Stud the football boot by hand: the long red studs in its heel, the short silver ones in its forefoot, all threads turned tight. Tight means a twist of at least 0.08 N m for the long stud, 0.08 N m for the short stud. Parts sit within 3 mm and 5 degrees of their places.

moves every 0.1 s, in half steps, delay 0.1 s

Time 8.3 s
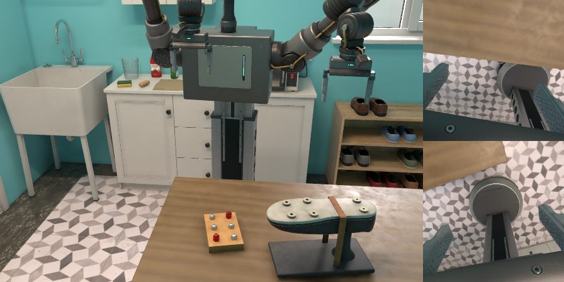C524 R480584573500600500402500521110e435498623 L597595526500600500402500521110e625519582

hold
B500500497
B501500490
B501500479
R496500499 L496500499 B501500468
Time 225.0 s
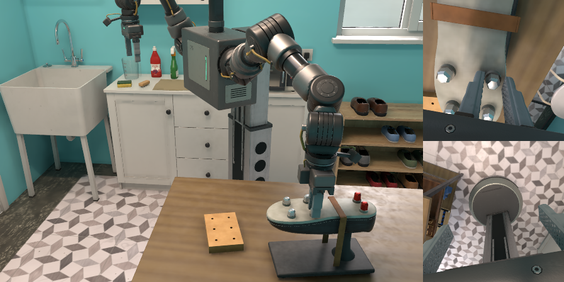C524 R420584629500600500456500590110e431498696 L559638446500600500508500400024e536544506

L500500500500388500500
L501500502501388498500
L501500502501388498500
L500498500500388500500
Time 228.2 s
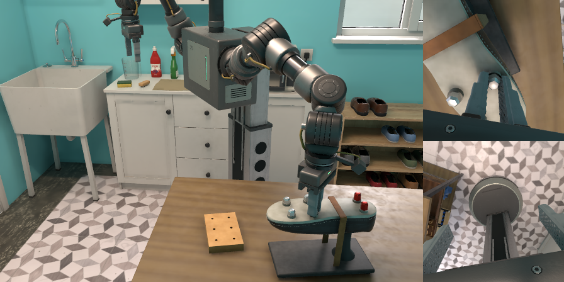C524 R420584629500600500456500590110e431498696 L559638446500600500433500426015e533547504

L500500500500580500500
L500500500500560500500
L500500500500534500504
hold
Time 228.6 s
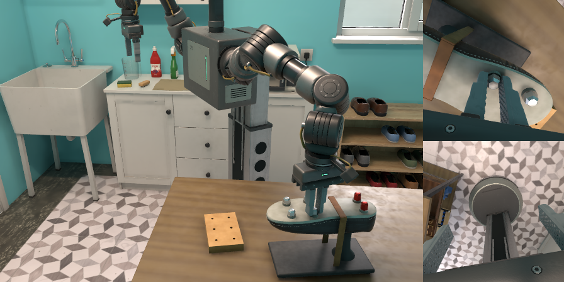C524 R420584629500600500456500590110e431498696 L559638446500600500404500470016e532551503

hold
hold
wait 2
L500500500500500500514
hold
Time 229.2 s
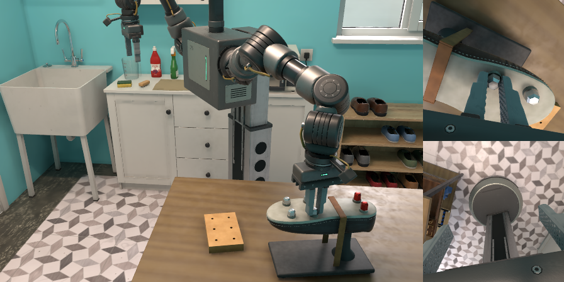C524 R420584629500600500456500590110e431498696 L559638446500600500404500473016e531552502

hold
L500500500
L500492500
L500480500
L499464502
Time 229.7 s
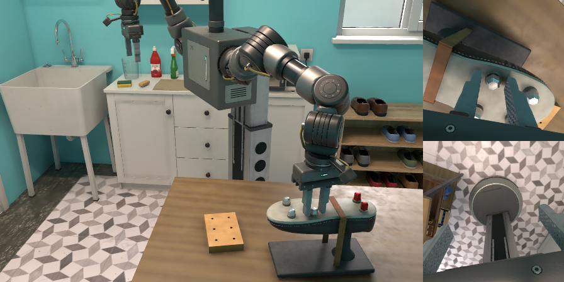C524 R420584629500600500456500590110e431498696 L559637446500600500404500473030e532551503

L499454502
L498438508500500500530
L498418516
L492410535
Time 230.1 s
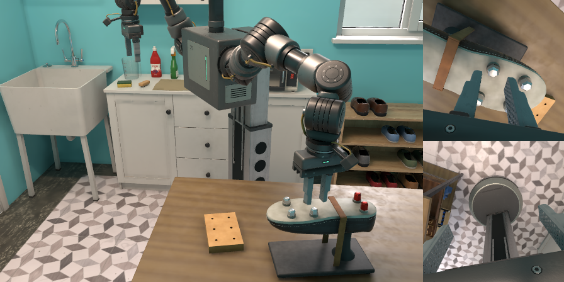C524 R420584629500600500456500590110e431498696 L559628446500600500404500473030e532546505

L484422562
L481444576500500500500e429450530
L481462574
L485478560
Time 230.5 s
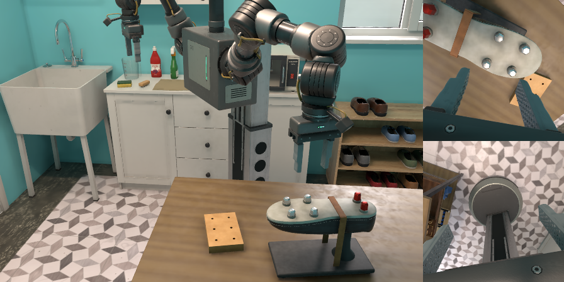C524 R420584629500600500456500590110e431498696 L557611458500600499404500473060e523533512

L492488543
L496494528
L498498514
L499498504
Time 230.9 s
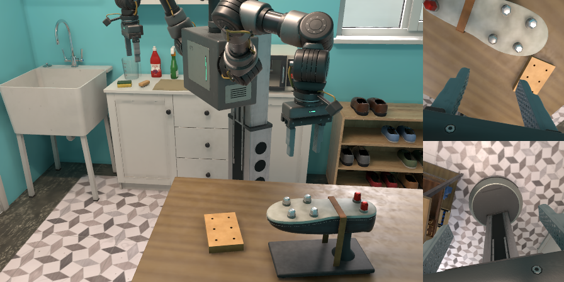C524 R420584629500600500456500590110e431498696 L555608468500600499404500473060e514529516

hold
hold
hold
hold
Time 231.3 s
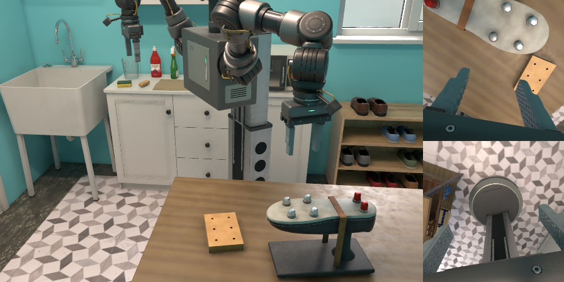C524 R420584629500600500456500590110e431498696 L554608468500600500404500473060e514528516

hold
hold
hold
hold
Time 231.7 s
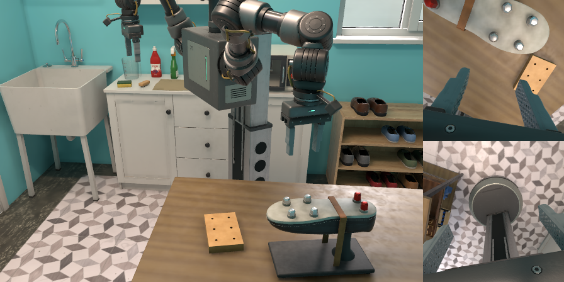C524 R420584629500600500456500590110e431498696 L554608468500600500404500473060e514528516

hold
hold
hold
hold
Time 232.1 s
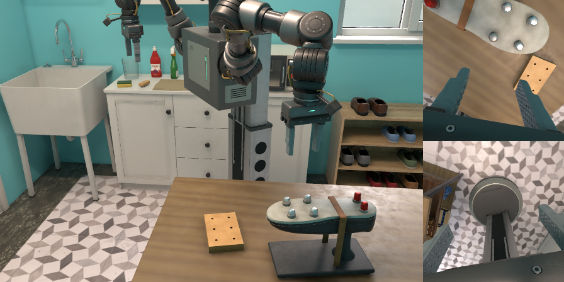C524 R420584629500600500456500590110e431498696 L554608468500600500404500473060e514528516

done
